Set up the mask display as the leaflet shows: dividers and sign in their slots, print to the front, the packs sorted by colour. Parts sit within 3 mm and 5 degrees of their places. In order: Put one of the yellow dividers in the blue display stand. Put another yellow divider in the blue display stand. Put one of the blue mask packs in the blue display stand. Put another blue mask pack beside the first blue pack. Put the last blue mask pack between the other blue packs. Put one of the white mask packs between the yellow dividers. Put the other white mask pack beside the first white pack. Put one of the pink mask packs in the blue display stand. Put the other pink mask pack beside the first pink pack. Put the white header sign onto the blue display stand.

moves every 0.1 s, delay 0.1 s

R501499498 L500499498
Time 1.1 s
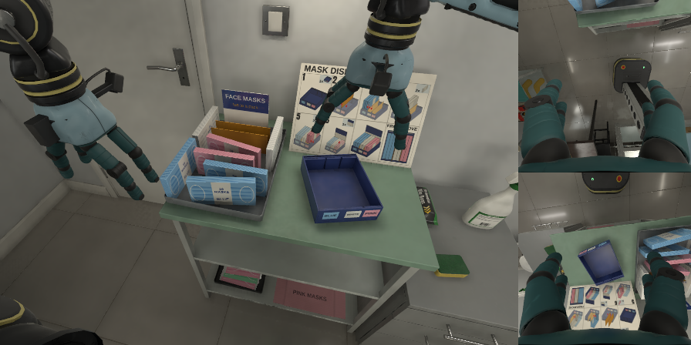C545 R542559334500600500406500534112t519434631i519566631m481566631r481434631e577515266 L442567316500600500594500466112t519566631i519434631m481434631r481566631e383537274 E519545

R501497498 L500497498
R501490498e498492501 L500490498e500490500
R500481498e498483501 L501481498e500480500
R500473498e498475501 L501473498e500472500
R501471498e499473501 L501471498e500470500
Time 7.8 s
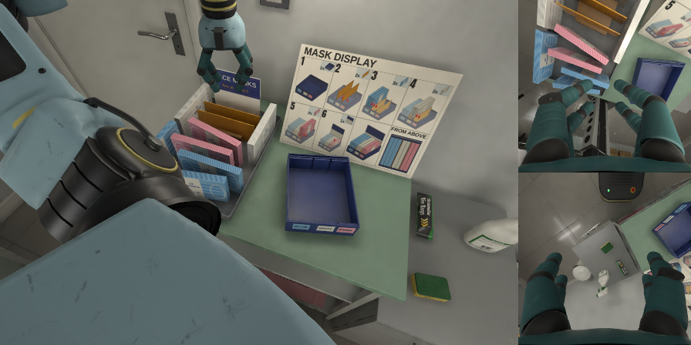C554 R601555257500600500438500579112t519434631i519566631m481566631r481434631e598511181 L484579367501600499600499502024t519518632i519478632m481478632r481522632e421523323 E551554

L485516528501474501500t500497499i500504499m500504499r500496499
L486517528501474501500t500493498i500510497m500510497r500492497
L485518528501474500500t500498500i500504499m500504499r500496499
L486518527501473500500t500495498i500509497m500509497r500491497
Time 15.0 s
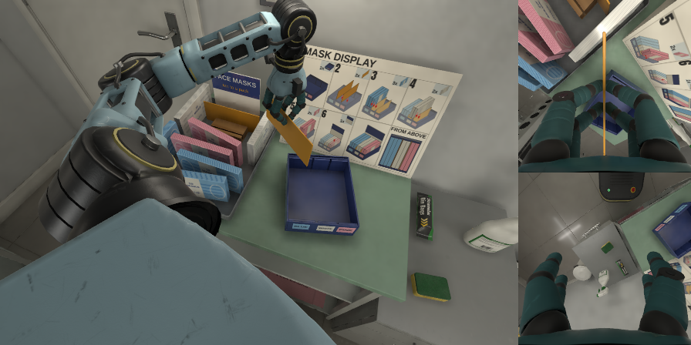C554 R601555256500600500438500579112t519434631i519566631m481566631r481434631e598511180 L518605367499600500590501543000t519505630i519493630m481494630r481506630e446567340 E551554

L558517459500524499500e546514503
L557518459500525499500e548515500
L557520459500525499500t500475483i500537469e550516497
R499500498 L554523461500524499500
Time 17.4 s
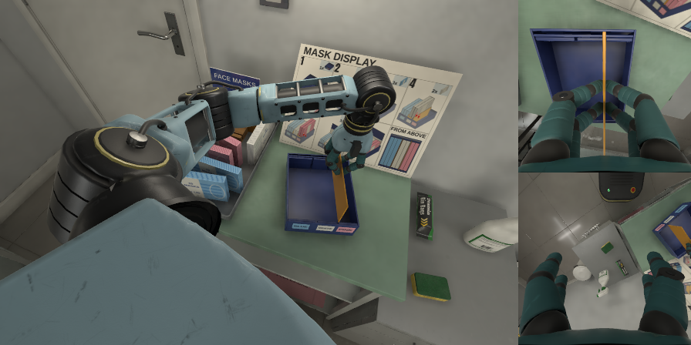C554 R601555256500600500438500579112t519434631i519566631m481566631r481434631e598511180 L552624343500600500600500491000t519505630i519493630m481494630r481506630e475578339 E551554

L500509499
L499509499
L499507499
hold
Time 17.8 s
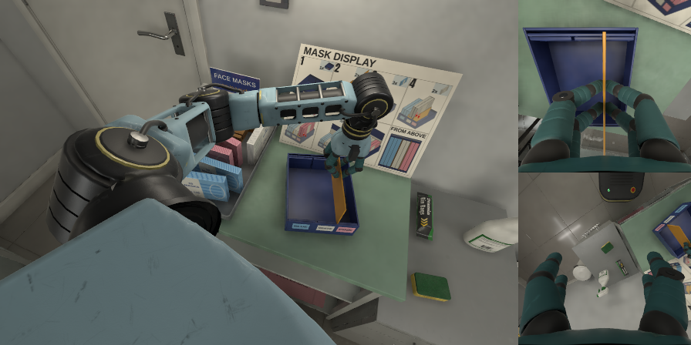C554 R601555256500600500438500579112t519434631i519566631m481566631r481434631e598511180 L552627343500600500600500490000t519505630i519493630m481494630r481506630e475579338 E551554

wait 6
L500498500
hold
hold
L499499499
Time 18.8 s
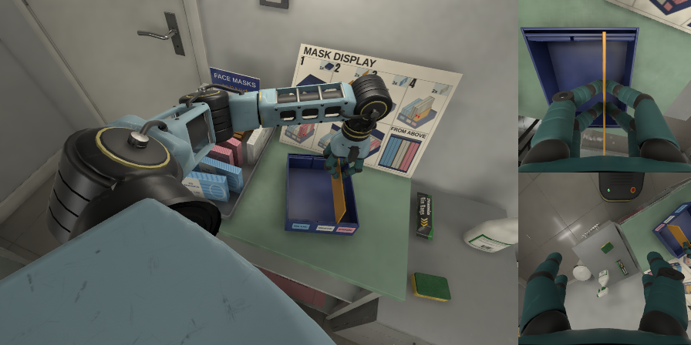C554 R601555256500600500438500579112t519434631i519566631m481566631r481434631e598511180 L552628343500600500600500490000t519505630i519493630m481494630r481506630e475579338 E551554

hold
Lt500476485r500463469
L499501499
L499510499
L499521499
L499528499
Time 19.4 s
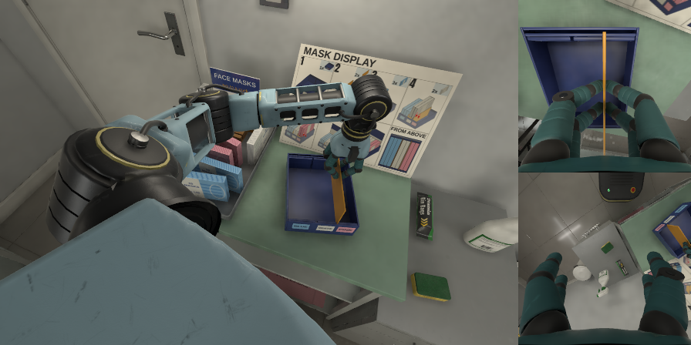C554 R601555256500600500438500579112t519434631i519566631m481566631r481434631e598511180 L552628343500600500600500490000t519505630i519493630m481494630r481506630e475579338 E551554

L499528499
L499520499
hold
hold
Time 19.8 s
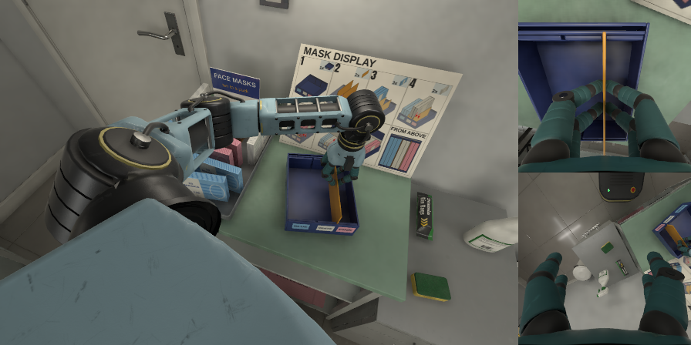C554 R601555256500600500438500579112t519434631i519566631m481566631r481434631e598511180 L552637343500600500600500490000t519505630i519493630m481494630r481506630e475581337 E551554

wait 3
Lt500487494i500522487m500522487r500479487
Lt500501500i500500501m500500501r500500501
Lt500502500i500498500m500498500r500502500
Lt500504500i500496500m500496500r500504500
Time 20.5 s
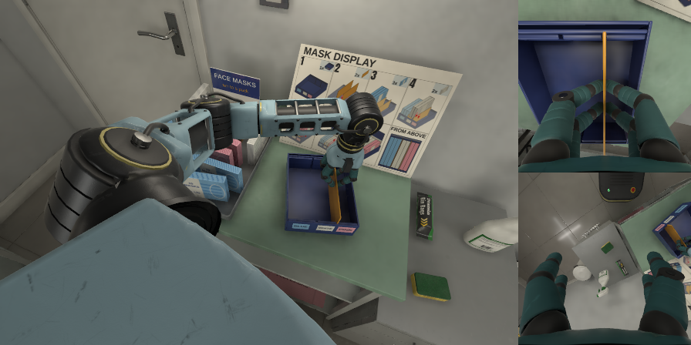C554 R601555256500600500438500579112t519434631i519566631m481566631r481434631e598511180 L552638343500600500600500490000t519506630i519493631m481493631r481507630e475582337 E551554

Lt500505500i500495499m500495499r500506499
Lt500506501i500494500m500494500r500506500
Li500496500m500496500
hold
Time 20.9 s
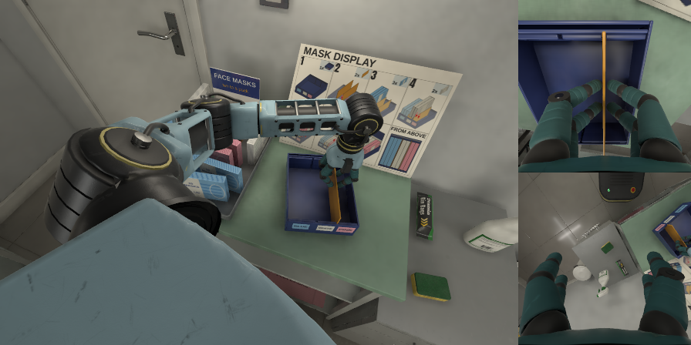C554 R601555256500600500438500579112t519434631i519566631m481566631r481434631e598511180 L552638343500600500600500490008t519512631i519488630m481488630r481512630e475582336 E551554

hold
hold
L499481500
L496463503500498500500
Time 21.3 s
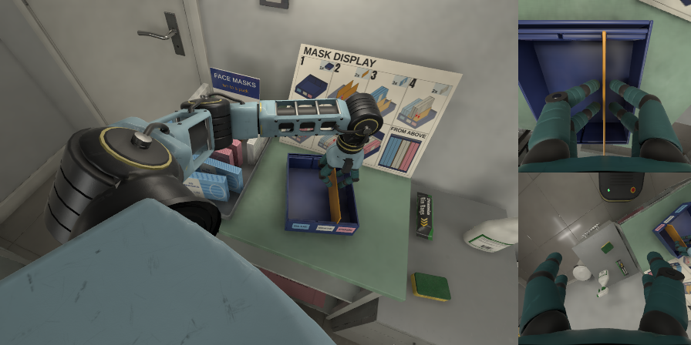C554 R601555256500600500438500579112t519434631i519566631m481566631r481434631e598511180 L552638343500600500600500490012t519514631i519486631m481486631r481514631e475582337 E551554

L486451511501492499500
L474452520502485499500
L461462530502480499500
L452474537502477499500
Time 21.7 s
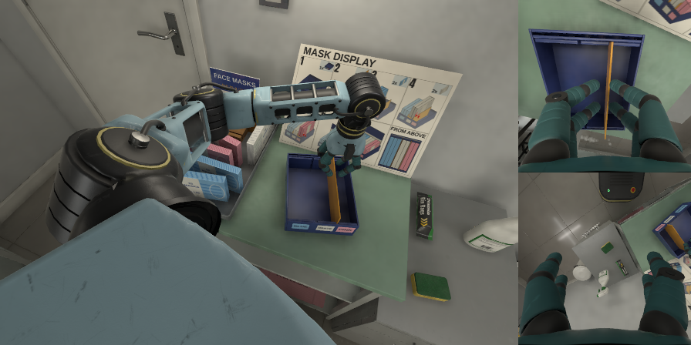C554 R601555256500600500438500579112t519434631i519566631m481566631r481434631e597511180 L548626346501600501600499497013t519514631i519486631m481486631r481514631e471578339 E551554

L447486542502476499500
L445493543503476499500
L444497544503476499500
L444498544503476498500
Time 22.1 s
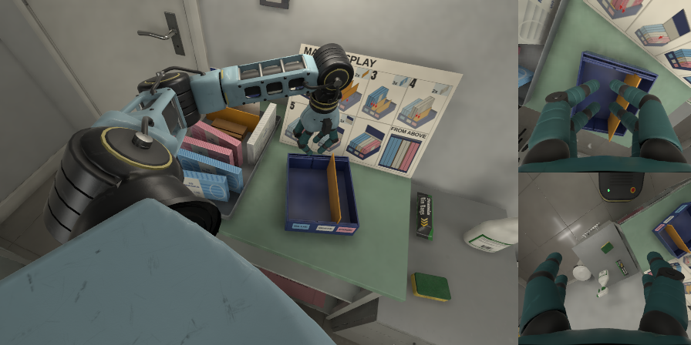C554 R601555256500600500438500579112t519434631i519566631m481566631r481434631e598511180 L534619358502600503597497522013t519514631i519486631m481486631r481514631e457572341 E551554

L445498544503476498500
L445499544503476498500
L445499543503476497500
L444499543503476497500
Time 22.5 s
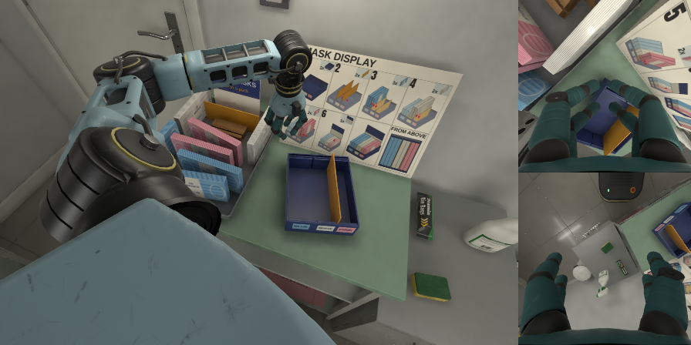C554 R601555256500600500438500579112t519434631i519566631m481566631r481434631e598511180 L514619374503600507587493550013t519514631i519486631m481486631r481514631e440562340 E551554

L444498543503476497500
L445498544502476497500
L445498544502476496500
L445498543502476496500
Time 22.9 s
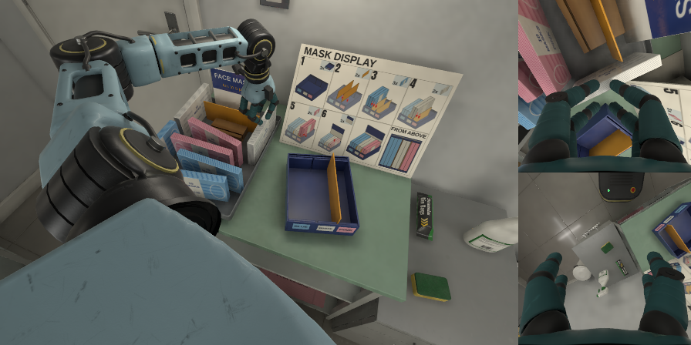C554 R601555256500600500438500579112t519434631i519566631m481566631r481434631e598511180 L499619387505599510572490568013t519514631i519486631m481486631r481514631e434555338 E551554

L445500543503476496500
L446502542503477496500
L452509538503480497500
L460515530502483497500
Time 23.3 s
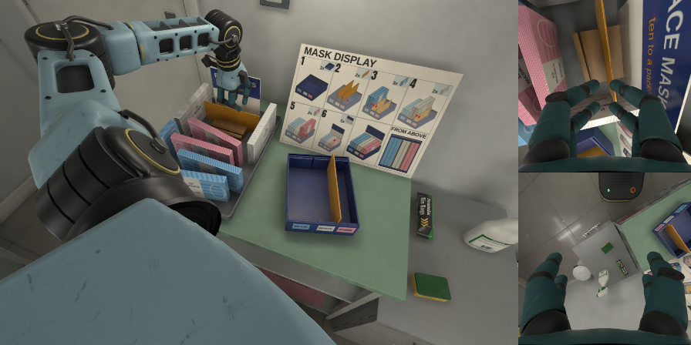C554 R601555256500600500438500579112t519434631i519566631m481566631r481434631e598511180 L482620402506599513552485584013t519514631i519486631m481486631r481514631e431549336 E551554

L474514519
L486508509
L495503502501498500500
hold
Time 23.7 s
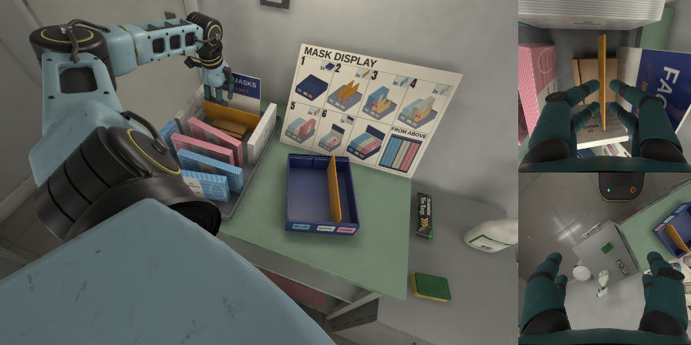C554 R601555256500600500438500579112t519434631i519566631m481566631r481434631e598511180 L472624410507599515538483591013t519514631i519486631m481486631r481514631e431551336 E551554

hold
hold
hold
hold
hold
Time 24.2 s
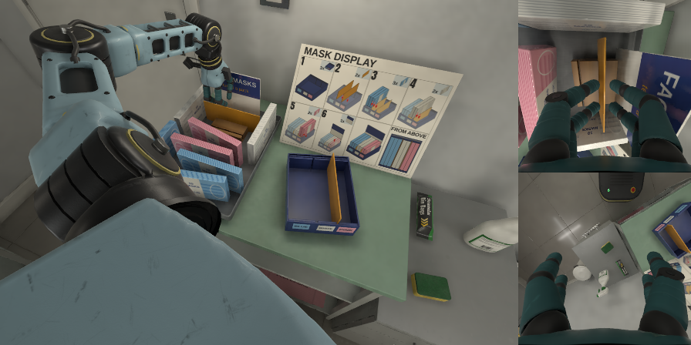C554 R601555256500600500438500579112t519434631i519566631m481566631r481434631e598511180 L472624410507598516538483591013t519514631i519486631m481486631r481514631e431551336 E551554

L501499498
hold
hold
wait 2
L500508499
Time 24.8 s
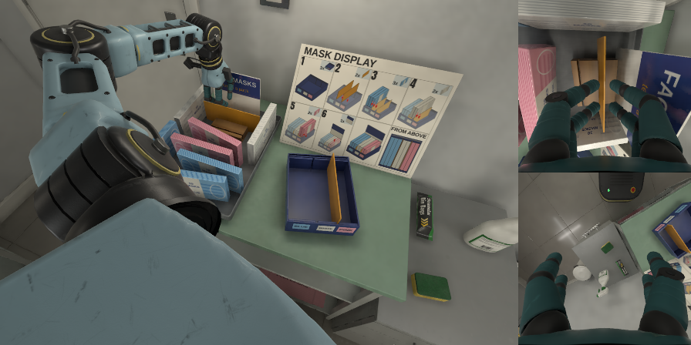C554 R601555256500600500438500579112t519434631i519566631m481566631r481434631e598511180 L472624410507598516538483591013t519514631i519486631m481486631r481514631e431551336 E551554

L500518499
L500525500
L500527501
L501525501
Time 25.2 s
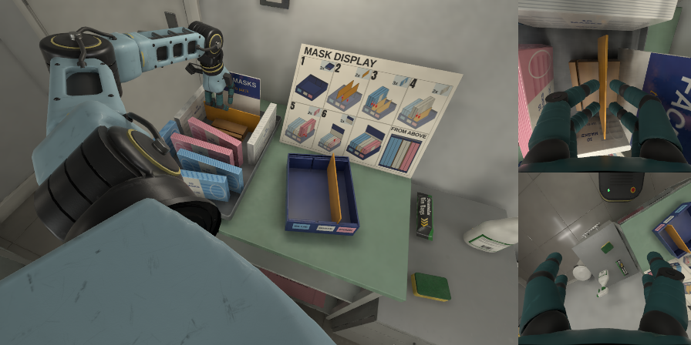C554 R601555256500600500438500579112t519434631i519566631m481566631r481434631e598511180 L472630410507599516538483591013t519514631i519486631m481486631r481514631e432554337 E551554

L501522500
L501514499
L500507499
hold
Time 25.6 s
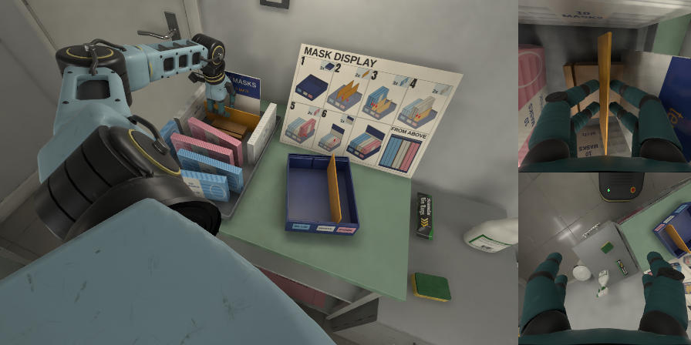C554 R601555256500600500438500579112t519434631i519566631m481566631r481434631e598511180 L472636411507599516538483591013t519514631i519486631m481486631r481514631e434558337 E551554

Lt500494499i500504500m500504500r500496500
Lt500494499
Lt500495500r500496500
Lt500496500i500504500m500504500r500496500
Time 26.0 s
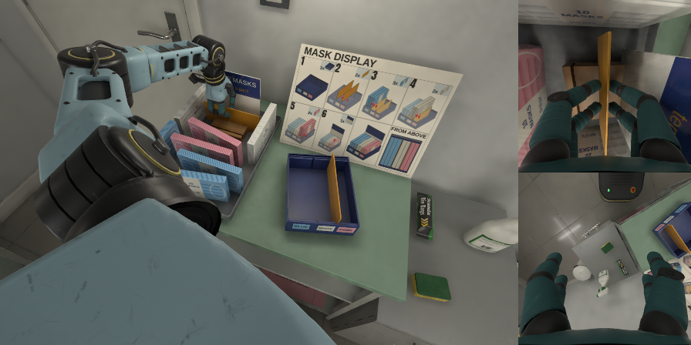C554 R601555256500600500438500579112t519434631i519566631m481566631r481434631e598511180 L472637411507598516538483591004t519509631i519489631m481489631r481511631e435559337 E551554

Lt500496500i500504500m500504500r500496500
Lt500496500i500504500m500504500r500496500
Lt500501500i500499500m500499500r500495500
Lt500498499i500503499m500503499r500498499
Lt500495497i500508496m500508496r500494496
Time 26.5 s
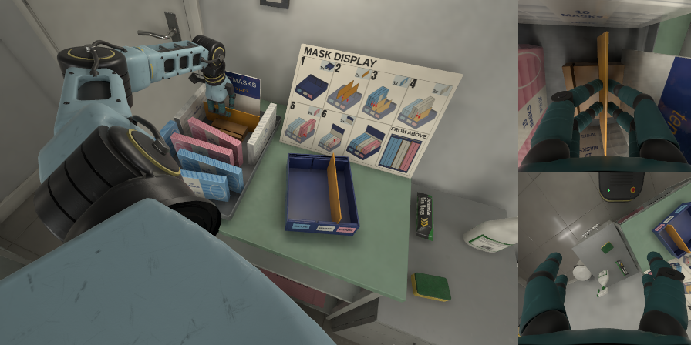C554 R601555256500600500438500579112t519434631i519566631m481566631r481434631e598511180 L472637411507598516538483591001t519507632i519490631m481491631r481508631e435559337 E551554

Lt500491496i500513494m500513494r500489494
Li500513494m500513494r500488494
Li500512495
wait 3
L499485498494500503500t500490495i500516492m500516492r500485492
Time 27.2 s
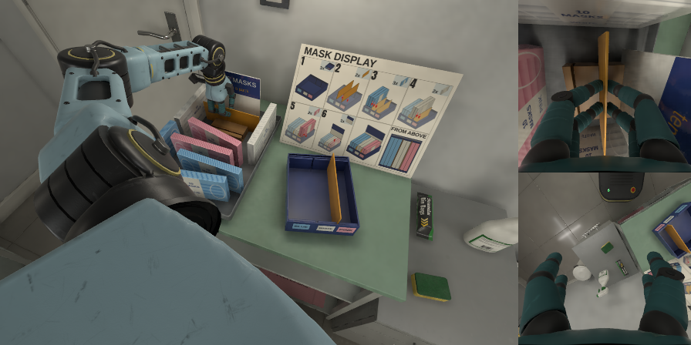C554 R601555256500600500438500579112t519434631i519566631m481566631r481434631e598511180 L472637411507599516538483591000t519506630i519492630m481492630r481506630e435559337 E551554

L499471497489500505500t500481489i500528483m500528483r500473483
L499455496489500505500t500474482i500537471m500538471r500464471
L499445495t500474482i500538470m500538470r500464471
L498437495
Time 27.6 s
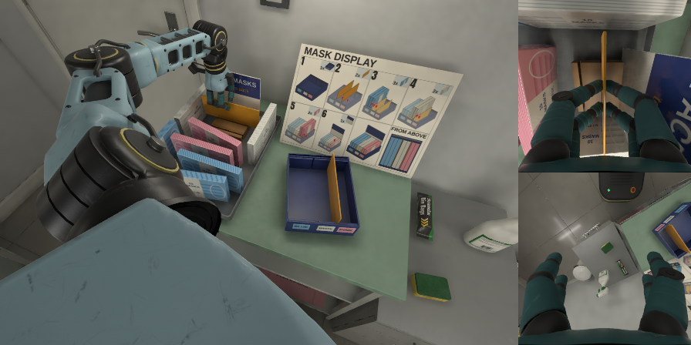C554 R601555256500600500438500579112t519434631i519566631m481566631r481434631e598511180 L472626410502600506539493592000t519505629i519493630m481493630r481505630e437558338 E551554

L498431494t500475483
L500429492
L504431488499502500500
L516442479499509500500
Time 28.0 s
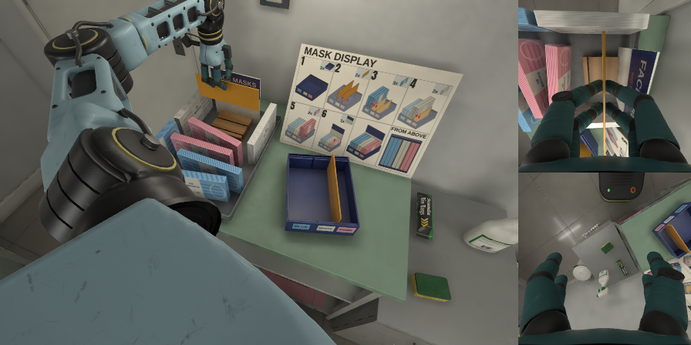C554 R601555256500600500438500579112t519434631i519566631m481566631r481434631e598511180 L472607409502600506539494592000t519505629i519493630m481493630r481505630e435553338 E551554

L528456468499516501500
L539472459499521501500
L544485453499523501500
L547494451499525501500
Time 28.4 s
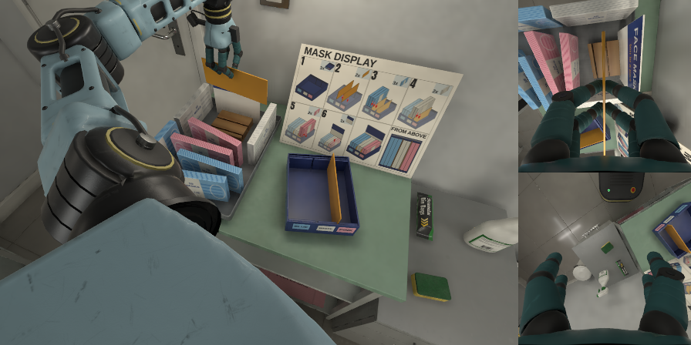C554 R601555256500600500438500579112t519434631i519566631m481566631r481434631e598511180 L481594400502600505553495585000t519505629i519493630m481493630r481505630e433549337 E551554

L548500451499525501500
L549504451499525501500
L550507451499525500500
L550508451499525500500
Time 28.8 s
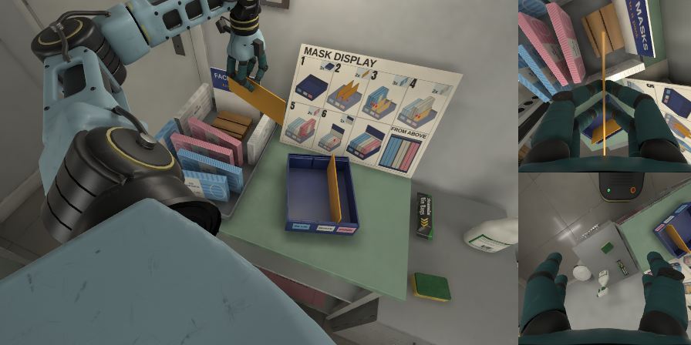C554 R601555256500600500438500579112t519434631i519566631m481566631r481434631e598511180 L498595383501600504576496565000t519505629i519493630m481493630r481505630e434551338 E551554

L549509451499525500500
L549510452499525501500
L549512452499525501500
L549514453499525501500
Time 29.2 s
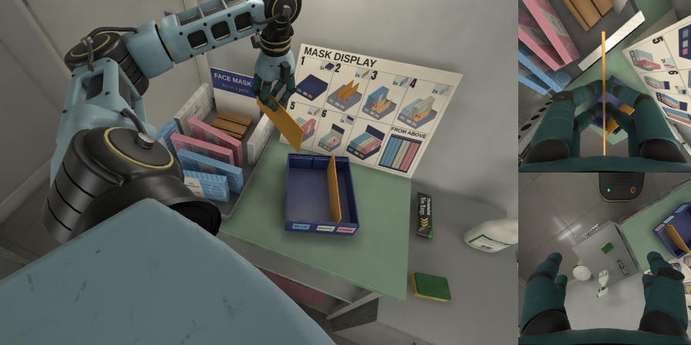C554 R601555256500600500438500579112t519434631i519566631m481566631r481434631e598511180 L513598369501600503591498542000t519505629i519493630m481493630r481505630e442558341 E551554

L548515453498525500500
L547519454498525501500
L545523455498524500500
L542530458499524501500
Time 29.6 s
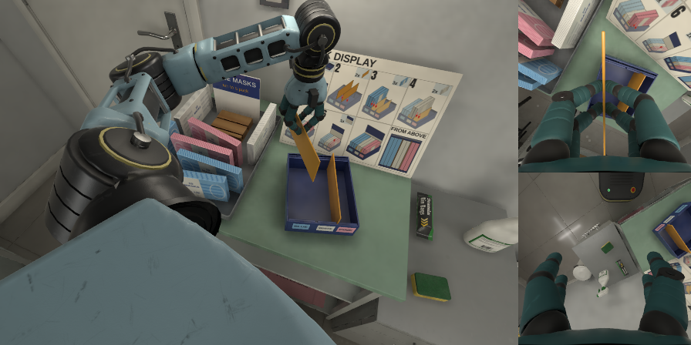C554 R601555256500600500438500579112t519434631i519566631m481566631r481434631e598511180 L526603356500600501598499519000t519505629i519493630m481493630r481505630e451565342 E551554

L538537463499523500500
L528543472499519500500
L517545482499513500500
L507534491
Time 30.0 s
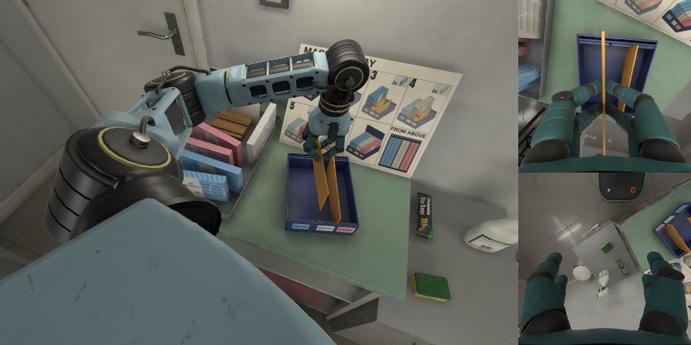C554 R601555256500600500438500579112t519434631i519566631m481566631r481434631e598511180 L538615345499600500600501496000t519505629i519493630m481493630r481505630e462572342 E551554

L501520496500503499500
hold
hold
Lt500476484i500538469m500537469
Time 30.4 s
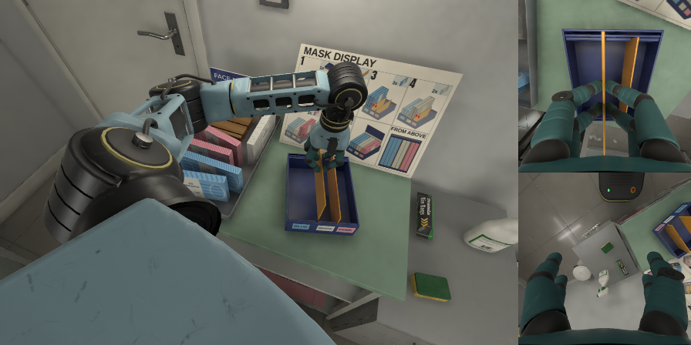C554 R601555256500600500438500579112t519434631i519566631m481566631r481434631e598511180 L539622344500600500600500491000t519505629i519493630m481493630r481505630e463575340 E551554

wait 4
L499499500
hold
hold
hold
L499504499
L499508498500501500500
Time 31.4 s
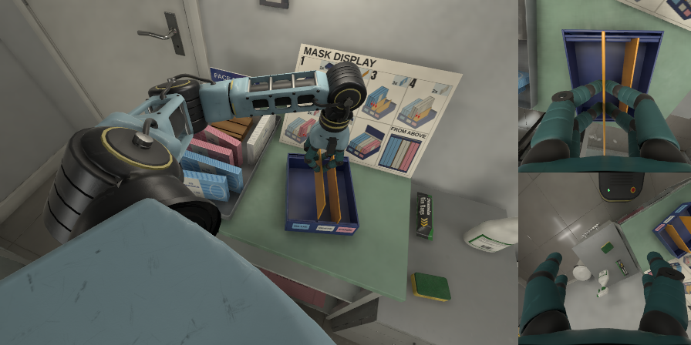C554 R601555256500600500438500579112t519434631i519566631m481566631r481434631e598511180 L539622344500600500600500491000t519505629i519493630m481493630r481505630e463575340 E551554

L499509498
L500508498
L500508499
L500509499
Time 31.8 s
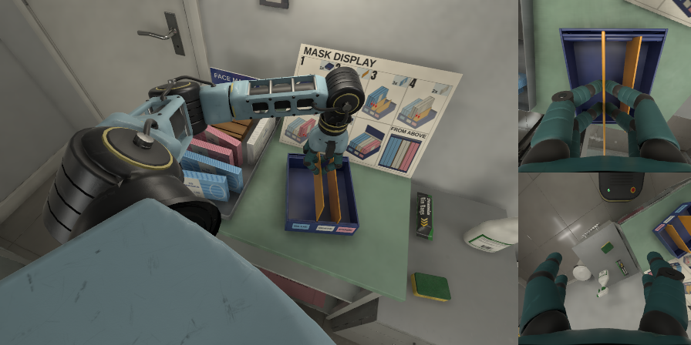C554 R601555256500600500438500579112t519434631i519566631m481566631r481434631e598511180 L539625344500600500600500491000t519505629i519493630m481493630r481505630e463576340 E551554

L499507499
L499504499
hold
hold
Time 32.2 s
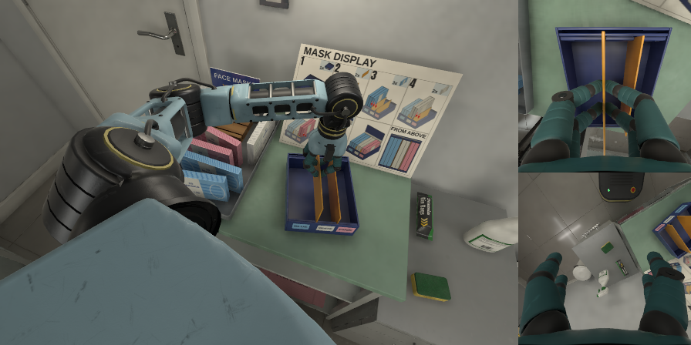C554 R601555256500600500438500579112t519434631i519566631m481566631r481434631e598511180 L539627344500600500600500490000t519505629i519493630m481493630r481505630e462577340 E551554

hold
L499511499
L499521499
L499529499
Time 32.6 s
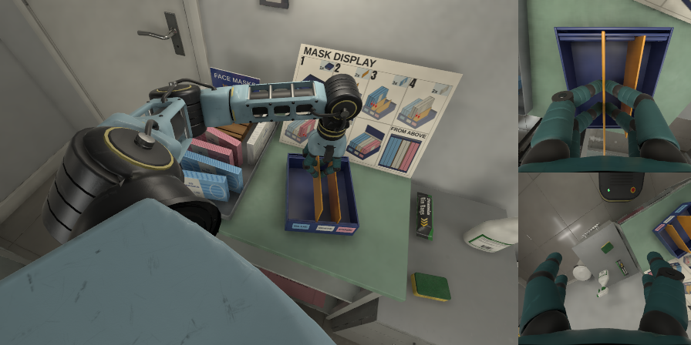C554 R601555256500600500438500579112t519434631i519566631m481566631r481434631e598511180 L539630344500600500600500490000t519505629i519493630m481493630r481505630e462578339 E551554

L500528499
L500520499
hold
hold
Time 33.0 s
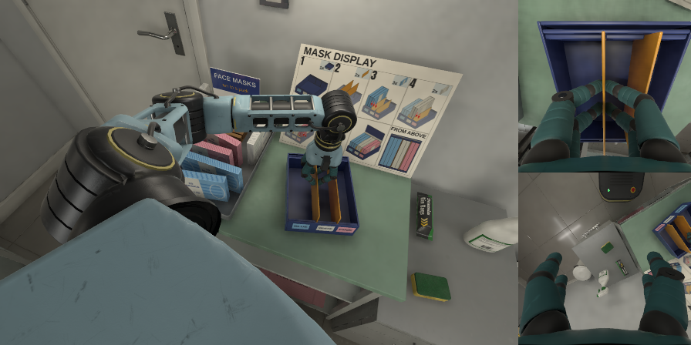C554 R601555256500600500438500579112t519434631i519566631m481566631r481434631e598511180 L539637344500600500600500490000t519505629i519493630m481493630r481505630e463579338 E551554

L499500499500500499500
Lt500476485i500538468r500465473
hold
Lt500481489i500531478m500531478r500472481
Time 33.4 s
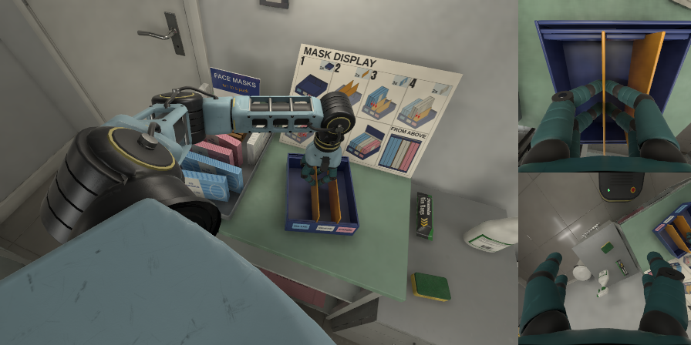C554 R601555256500600500438500579112t519434631i519566631m481566631r481434631e598511180 L539638344501600500600499490000t519505629i519493630m481493630r481505630e462580338 E551554

Lt500493497i500512494m500512494r500490495
Lt500501500i500499500m500499500r500501500
Lt500503500i500497500m500497500r500503500
Lt500504500i500496500m500496500r500504500
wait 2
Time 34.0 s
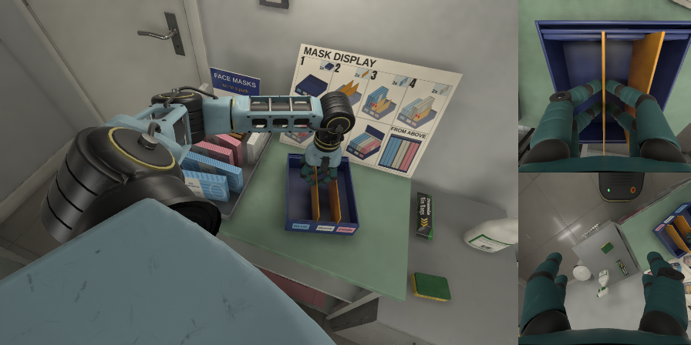C554 R601555256500600500438500579112t519434631i519566631m481566631r481434631e598511180 L539638344501600500600499490004t519509630i519489630m481489630r481509630e462580338 E551554

Lt500503500i500498500m500498500r500503500
Lt500503501r500503501
Lt500503501m500498501r500503501
Lt500503501i500499501
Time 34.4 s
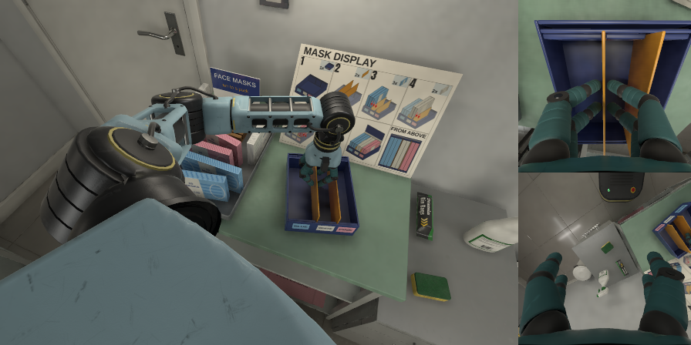C554 R601555256500600500438500579112t519434631i519566631m481566631r481434631e598511180 L539638344501600500600499490010t519513631i519487631m481487631r481513631e462580338 E551554

Lr500502500
Lm500499500
Lr500501500
hold
L499496499
L500479499
L500460499
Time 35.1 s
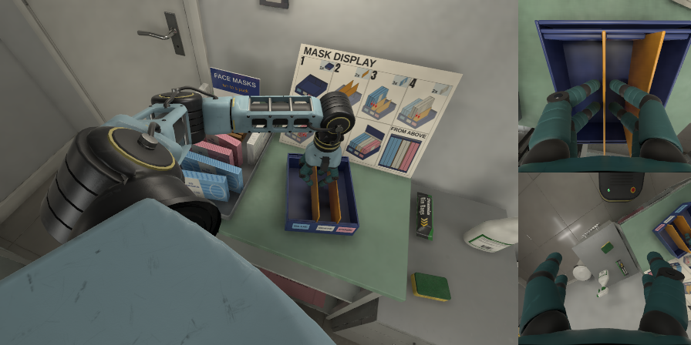C554 R601555256500600500438500579112t519434631i519566631m481566631r481434631e598511180 L539637344501600500600499490012t519514631i519486631m481486631r481514631e462580338 E551554

L500446499
L499444499
L499458499
L499475499
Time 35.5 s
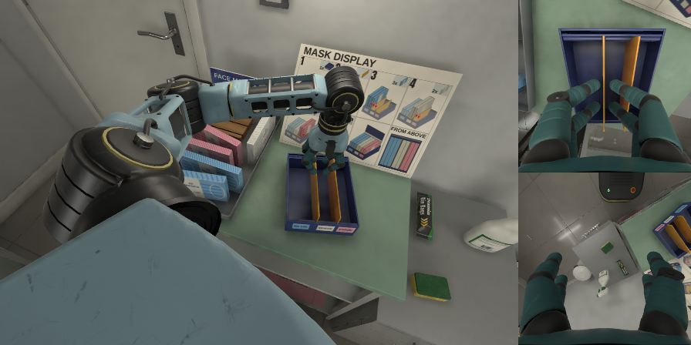C554 R601555256500600500438500579112t519434631i519566631m481566631r481434631e598511180 L539620344501600500600499490012t519514631i519486631m481486631r481514631e462575341 E551554

hold
hold
hold
hold
hold
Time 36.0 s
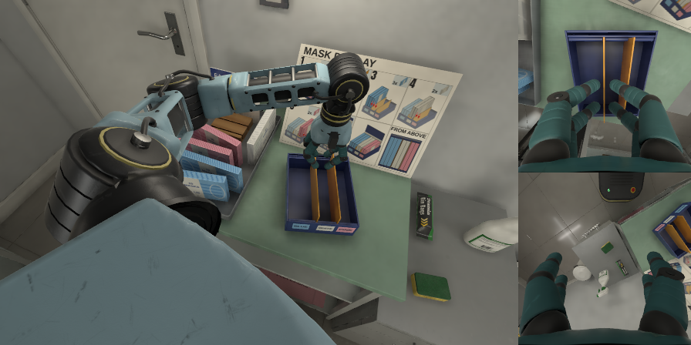C554 R601555256500600500438500579112t519434631i519566631m481566631r481434631e598511180 L539618344501600500600499490012t519514631i519486631m481486631r481514631e463574341 E551554

L497498501
L492496506501498501500
L483492513503494502500e487489503
L471486521505490502500e478478505
L459481528506486503500e467467506
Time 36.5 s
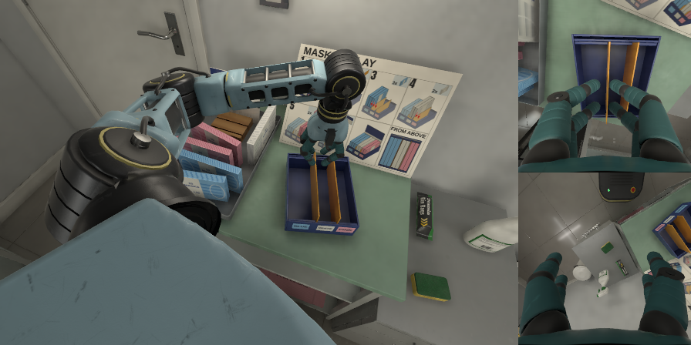C554 R601555256500600500438500579112t519434631i519566631m481566631r481434631e598511180 L536617346500600501600501494012t519514631i519486631m481486631r481514631e461573341 E551554

L446476532507482504500e457461503
L435471533507477504500e448456497
L424467531507473504500e441453489
L416465526507468504500e437450480
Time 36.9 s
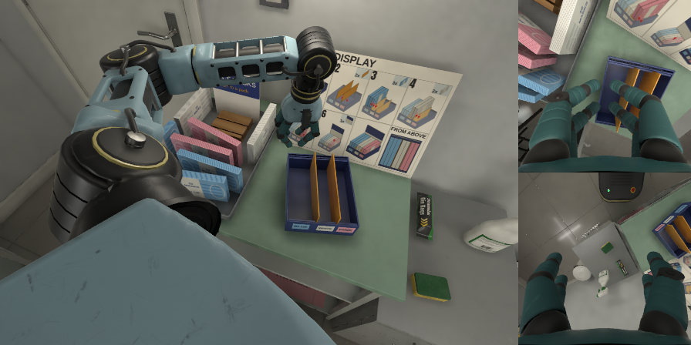C554 R601555256500600500438500579112t519434631i519566631m481566631r481434631e598511180 L516608358495599509598504518012t519514631i519486631m481486631r481514631e443557342 E551554

L409464518506465503500e434448469
L406465508505462502500e433452457
L406468496503459500500e436459446
L410472485501458498500
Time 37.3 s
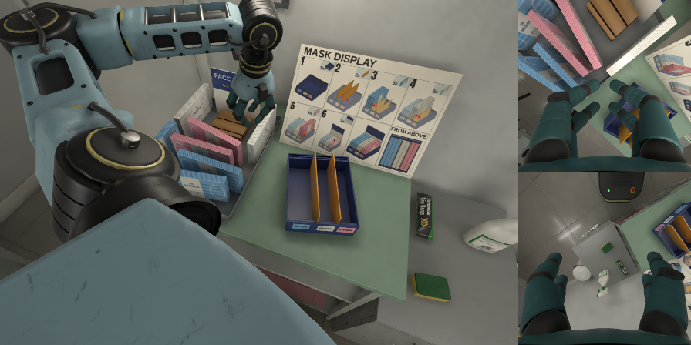C554 R601555256500600500438500579112t519434631i519566631m481566631r481434631e598511180 L491598363489599513587503550012t519514631i519486631m481486631r481514631e427544334 E551554

L417478475499457495500
L428483468497459494500e456482429
L439487464496461493500e465489430
L451492463496465492500e474496435
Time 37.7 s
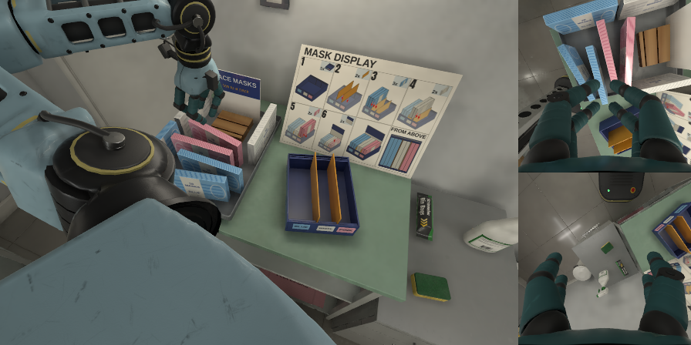C554 R601555256500600500438500579112t519434631i519566631m481566631r481434631e598511180 L466592356490599507556499583012t519514631i519486631m481486631r481514631e409534313 E551554

L463495465496469492500e481498442
L473497469496475493500e487500452
L482499476497481494500e492500463
L489499484498488496500e496502477
